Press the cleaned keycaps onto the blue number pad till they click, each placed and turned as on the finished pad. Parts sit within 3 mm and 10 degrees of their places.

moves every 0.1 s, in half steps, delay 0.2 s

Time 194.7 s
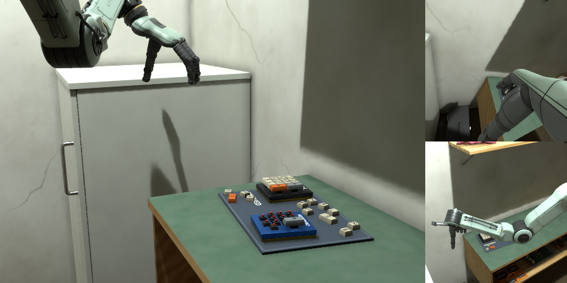C514 R474532568504599513596500473115t519487648i527625649m505626650r484626645e435506485

hold
Rm500498500
Ri497500500m500477498r500488501
Ri495500500m501448482r500451492
Ri493500499m502436455r502430465
Rm502455450r503442438
Rm502481466r503474446
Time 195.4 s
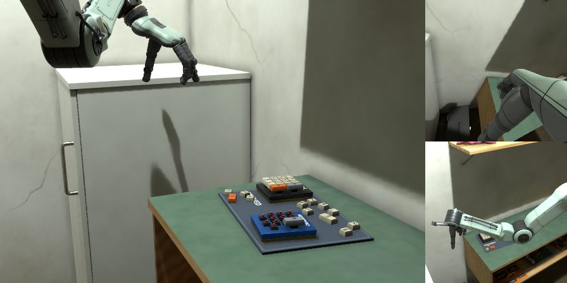C514 R474532568504599513596500473091t519487648i522623649m506571629r483574634e435506485

Rm501496487
Rm500499493r500500492
Ri500501500m500500494
R503500497t500503501i500497500
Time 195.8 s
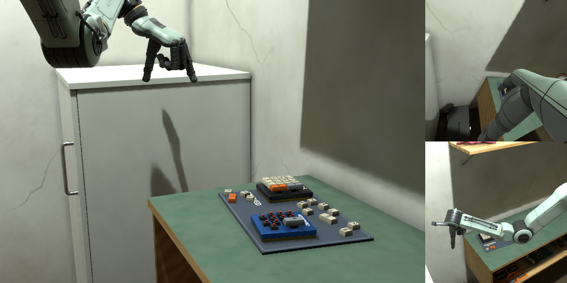C514 R474532568504599513596500473081t520487647i520621650m508553594r486548581e435506485

R507500489t500507501i500493500
R519500470500496498500t500510501i500491500
R537500447499494498500t500511500i500491500
R552500426499494498500t500510500i500490500
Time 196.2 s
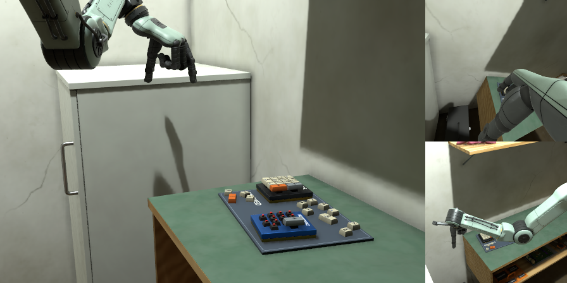C514 R477532564504599513597499475067t520496649i520612650m508552590r486548580e436509482

R561500414499492496500t500510500i500490498
R565500408497490495500t500510500i500490492
R565500408497492495500t500510495i500495495
R562502410497492495500t500509491i500497495
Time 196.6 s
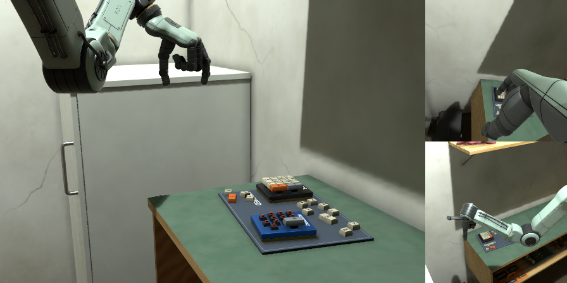C514 R491532544506599512598496481047t520509649i520598645m508552590r486548580e441520468

R562502410497490495500t500508500i500492498m500500498r500500498
R565500408497492495500t500496504i500499497m501500500r500500499
R565500408497492493500t500496503i500501498m500500501
R565500408497492493500t500501493m500500501
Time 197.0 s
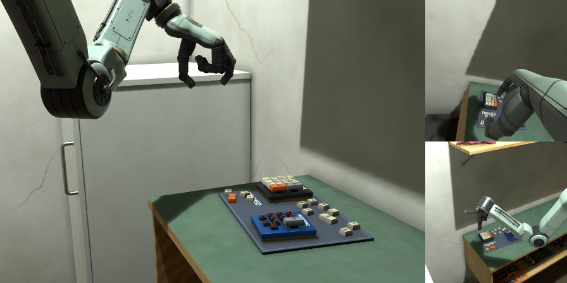C514 R505532524508599512599493488040t520514648i520594641m508552589r486548579e445528453

R563500408497492495500t500510498i500493499m500500499r500500499
R562502410497492495500t501520497i502483496m500499496r500500497
R564506410499490494500t500499497i500502500m499500500r500500501
R565516408499490494500t500493495m500500502
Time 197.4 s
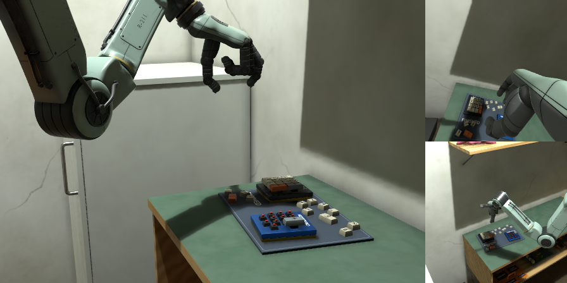C514 R517532506511599511599490494028t520523644i521587639m508552588r487548578e446533439

R563526406497492495500
R563534408499492494500t499496498
R564540410499492494500
R558542417499492494500
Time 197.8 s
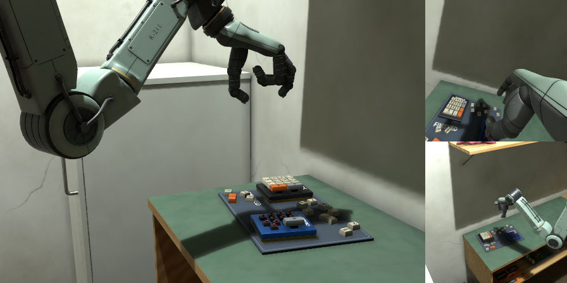C514 R532538485513598511599486502038t520517639i520595640m508552590r486548580e444536425

R550540427499494494500
R537534447499496496500
R521524472
R509514490
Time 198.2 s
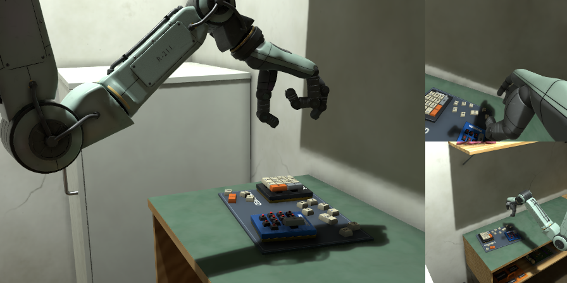C514 R543546469516598512598483508038t520516639i520596640m508552590r486548580e440537417

R500506498
hold
hold
R502500500t500501499i500500499
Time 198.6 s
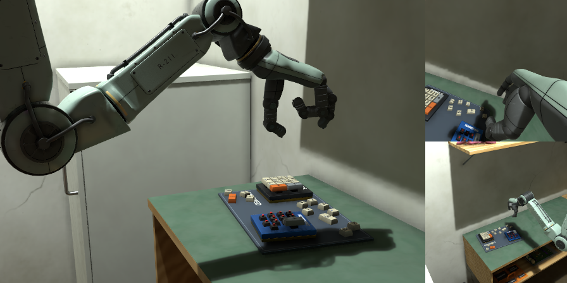C514 R543548467516598512598483508038t520516639i520596640m508552590r486548580e439538416

R504504501500502500500t501504493i501497494
R506512499500508502500t502507490i502493490
R513530497497518503500t502509492i502491492
R520548494497530505500t502510496i502491496
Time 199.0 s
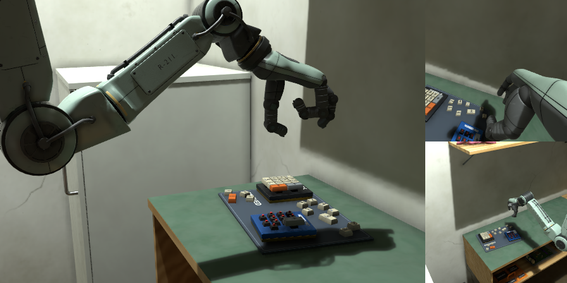C514 R544549467516598511599484505032t521521632i521591634m508552590r486548580e439538416

R527562492497538505500t501509499
R531568491496544507500i500495500
R533570491496546507500t500503500i500496500
R531572491498546508500t500499500
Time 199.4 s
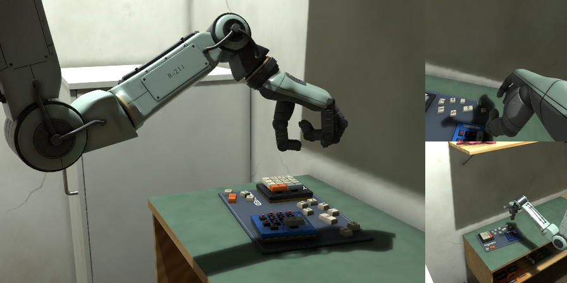C514 R550562465513599505597488478016t522532629i523582630m508552590r486548580e444537420

R531572489498546508500t500501500
R531572489500546510500t500499500i500498500m500500499
R533570489500544508500t500505498i501493498m500500497r500500497
R531568489500542508500t500499500i500500501m499500500r500500499
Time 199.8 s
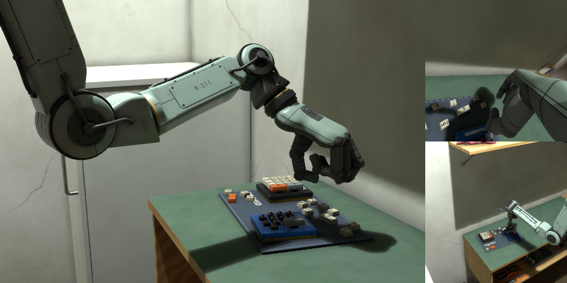C514 R557581462506600500581495442014t522533629i523578630m508552589r486548580e454534428

R527560490500538508500t500500501i500502501m500500501r500500501
R523550491501534506500t500499501
R516534493501522502500r500500501
R507518497502510500500
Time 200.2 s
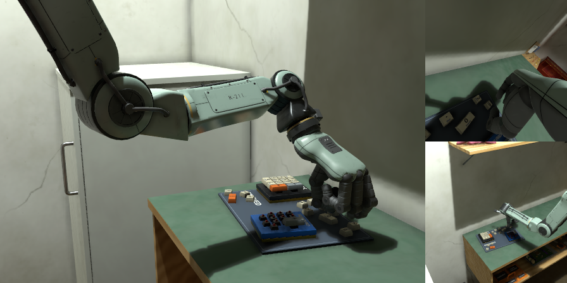C514 R562592460501600499564499423013t522533629i523579631m508552589r486548580e467528435

R502506499502504500500
hold
hold
hold
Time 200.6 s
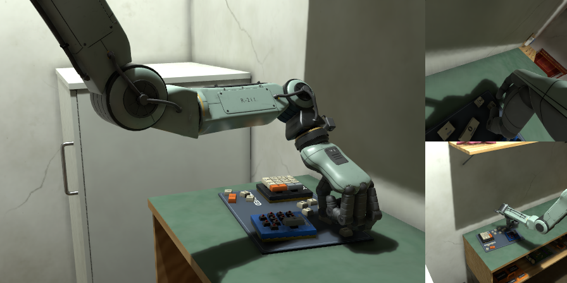C514 R564595460500600500560500420013t522534629i523579631m508552590r486548580e470527436

R501502502
R503506505
R503510505
R501514502
R501514502
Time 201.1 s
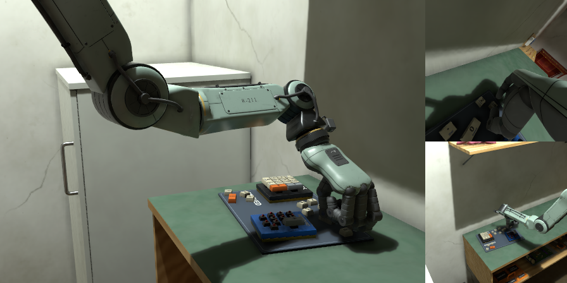C514 R564596461500600500560500420013t522534629i523579631m508552590r486548580e470526437

R502512500
R500510500
R498508500
R498506500
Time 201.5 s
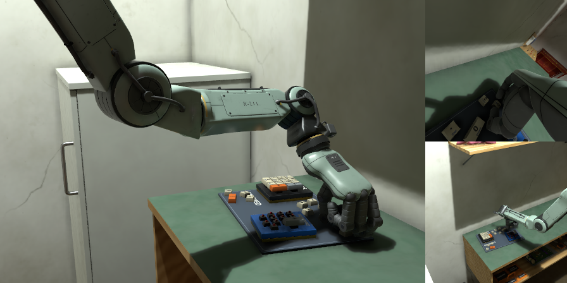C514 R564599461500600500560500420013t522534629i523579631m508552590r486548580e471526437

hold
R500504500
Ri499500500
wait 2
R498498500
R498494500t500502500i500499501
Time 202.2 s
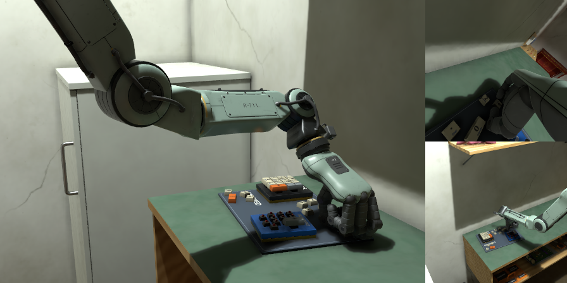C514 R564599461500600500560500420013t522534629i523579630m508552590r486548580e471525437

R500492500i500499500
R500492500t500504499i500497499m500500497r500500497
Rt500501500i500498500m499500500r500500499
Ri500499500m500500501
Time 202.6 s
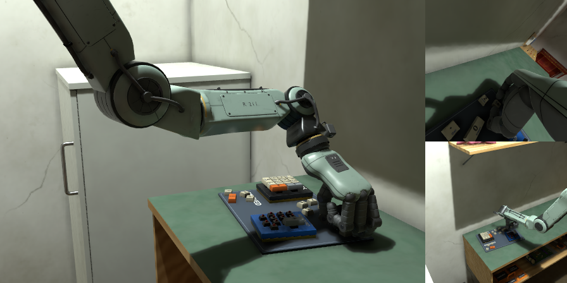C514 R564598461500600500560500420010t522536629i523577630m508552589r486548579e471526437

Rt500501499i500498499m500500499r500500499
Rt500501500i500497500m500500501r500500501
Rt500504500i500496500
Ri500496501
Ri501495500
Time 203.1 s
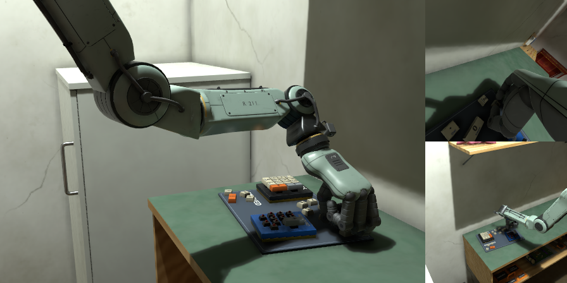C514 R564598461500600500560500420006t522538628i524574630m508552589r487548579e471526437

Rt500502500i501495500
Rt500499499i500499499
Rt500501498i500498498m500500497r500500498
Rt500502498m500499496r500500496
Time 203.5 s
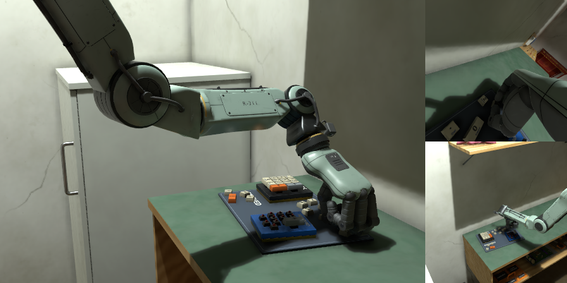C514 R564598461500600500560500420003t522539629i524570631m508552590r486548580e471526437

Rt501503499i501497499
Rm500500496r500500496
Rm500500496r500500497
Ri500497499m500500496r500500497
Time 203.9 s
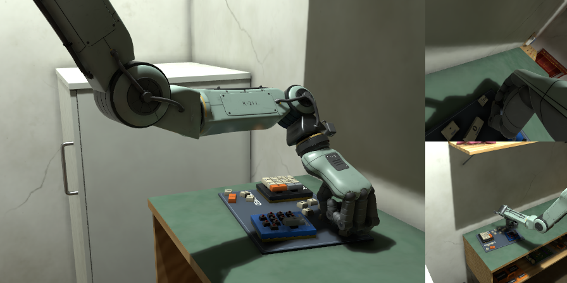C514 R564598461500600500560500420002t522539628i525570630m508551585r487548575e471526437

R500500500m500500496r500501497
R498492500500496500500
R496482501500488500500
R489470502500472500500t500504499m500501498r500501498
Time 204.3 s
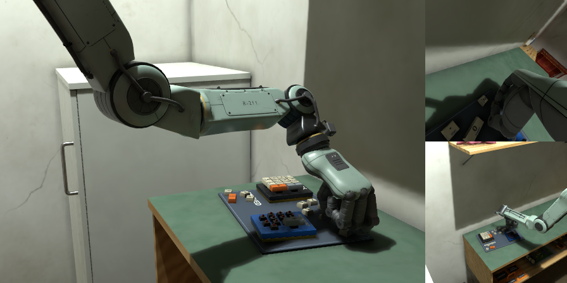C514 R564597461500600500561500421002t523539628i524570630m508552580r486549571e470526437

R483460502500456500500
R477460503500442500500
R475464502500434500500
R475476502500434500500
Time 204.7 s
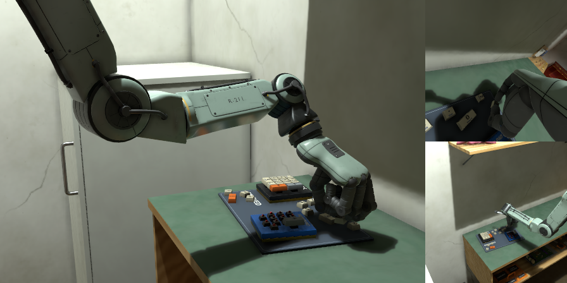C514 R560588461500600500586500449003t522539628i524570630m508553578r486550569e460532430

R476488505500434500500
R476496505500434500500
R476498505502438499500
R477500503502442499500
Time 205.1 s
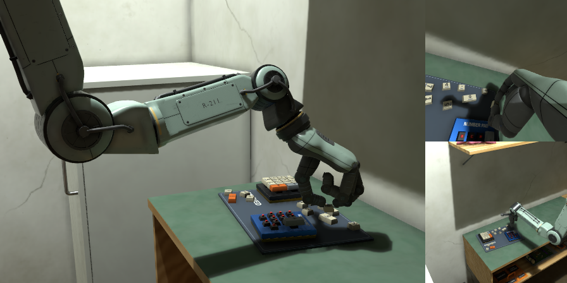C514 R555586462500600499600500492003t522540628i524570630m508553578r486550569e449536421

R479500503502442500500
R479500503500442500500
R479502503500442500500
R479502503501442502500
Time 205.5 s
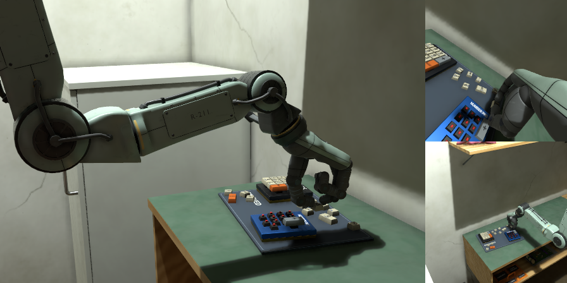C514 R549586463501600499591500541003t522540628i524570630m508553578r486550569e444537416

R479500503501442502500
R479500503500440500500
R477502503500436500500
R474502504500432502500
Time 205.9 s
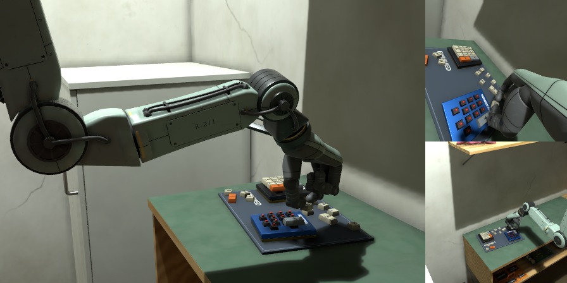C514 R545585464501600500563499577003t522540628i524570630m508553578r486550569e446537415

R474502504500430502500
R474506504500430502500
R476508505500434502500
R481508504499448504500
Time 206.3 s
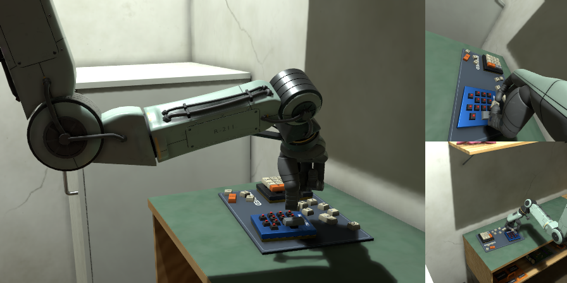C514 R539586465502600500522500598003t522540628i524570630m508553578r486550569e453535416

R487506501499468504500
R494506501500484502500
hold
hold
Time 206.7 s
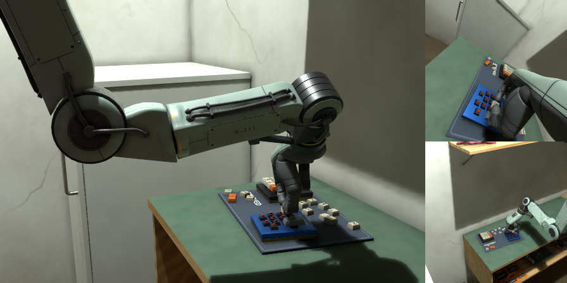C514 R536588466501600500494500600003t522540628i524570630m508553578r486550569e459534417

R500502498
R501506496500502502500
R501508496
R500510498
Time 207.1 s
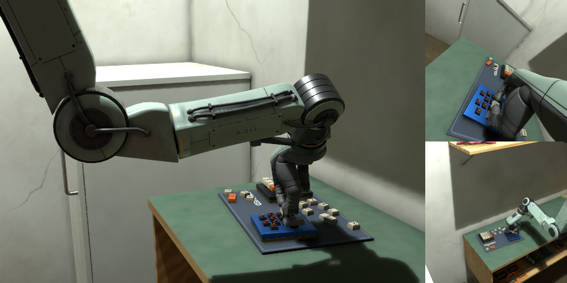C514 R536588465500600500494500600003t522540628i524570630m508553578r486550569e460533417

R500510500
R500506500
R500502500
hold
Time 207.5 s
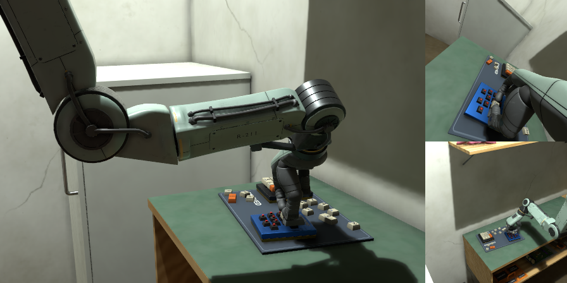C514 R537590465499600500495500600003t522540628i524570630m508553578r486550569e460533417

hold
Rt500502499i500498499
Rt499500500i500499500
Rt500499500i500501500
hold
Rt501498500i500502500
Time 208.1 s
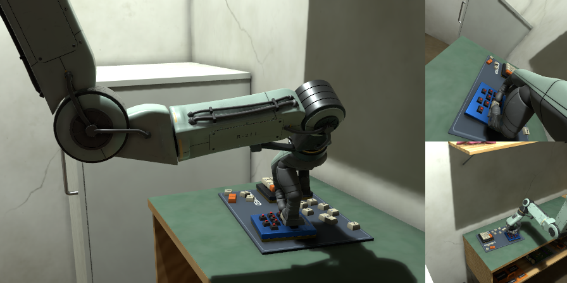C514 R537590465500600500495500600003t522539629i524570630m508553578r486550569e460533417

Rt500496500i499506500m500500505r500499505
Rt500497500m500500507r500499507
Rt500499500m500500507r500499507
Rm500500506r500499505
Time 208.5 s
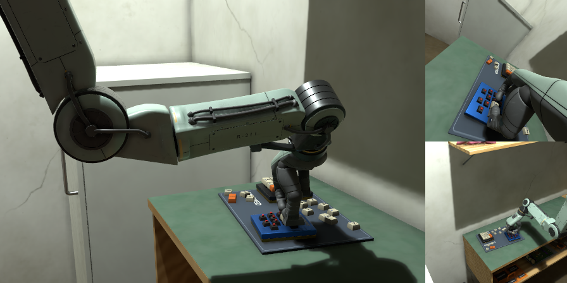C514 R536590465500600500495500600009t522536628i524575630m508552582r487549574e460533417

hold
Rm500500503r500500502
hold
R497494503
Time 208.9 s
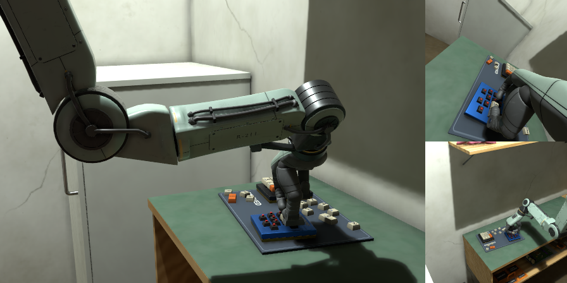C514 R536590465500600500495500600009t522536628i523577630m508552588r487548579e460533417

R494486509500502500500
R487480530500508500500
R475474556500514500500
R463474580500518500500
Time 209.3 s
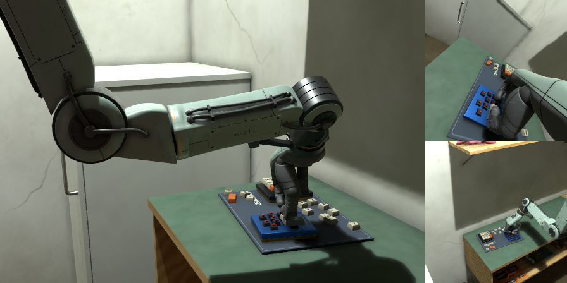C514 R535587470500600500499500600009t522536628i523577630m508552589r487548579e458534418

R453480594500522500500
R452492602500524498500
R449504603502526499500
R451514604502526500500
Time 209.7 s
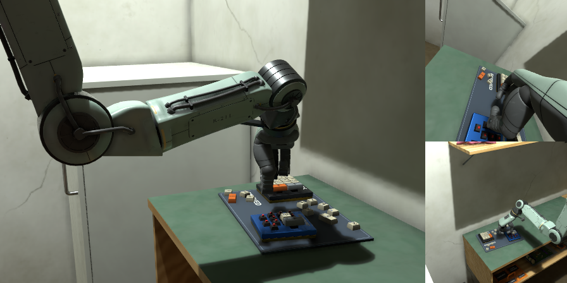C514 R526584488500600499514501599009t522536628i523577630m508552589r487548579e450536421

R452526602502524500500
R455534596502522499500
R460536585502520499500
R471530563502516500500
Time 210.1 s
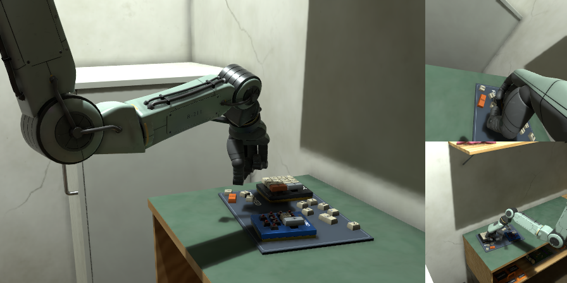C514 R515590513500600499534501594009t522536628i523577630m508552589r487548579e446536425

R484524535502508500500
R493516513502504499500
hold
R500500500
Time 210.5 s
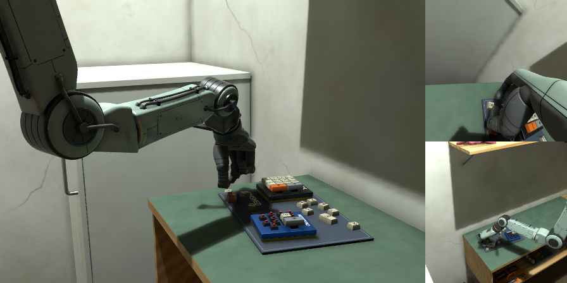C514 R511594520500600500540500592009t522536628i523577630m508552589r487548579e445536428

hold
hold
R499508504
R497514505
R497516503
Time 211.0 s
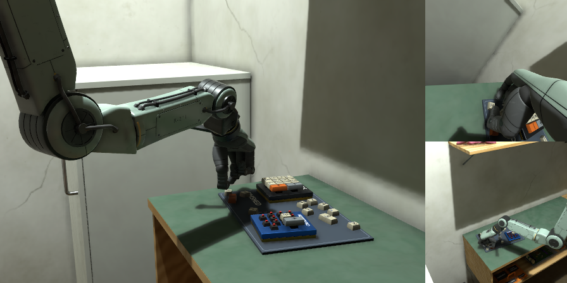C514 R511594520500600500540500592009t522536628i523577630m508552589r487548579e445536428

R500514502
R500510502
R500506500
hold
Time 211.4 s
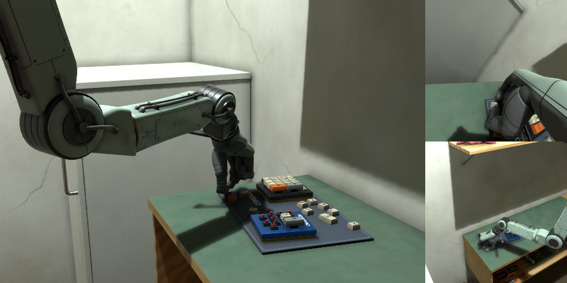C514 R511598521500600500540500592009t522536628i523577630m508552589r487548579e445535428

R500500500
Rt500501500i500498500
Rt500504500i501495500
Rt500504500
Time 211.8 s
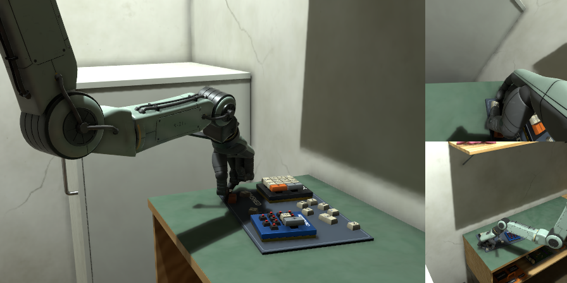C514 R511598521500600500540500592008t522537628i524576631m508552589r487548579e445535428

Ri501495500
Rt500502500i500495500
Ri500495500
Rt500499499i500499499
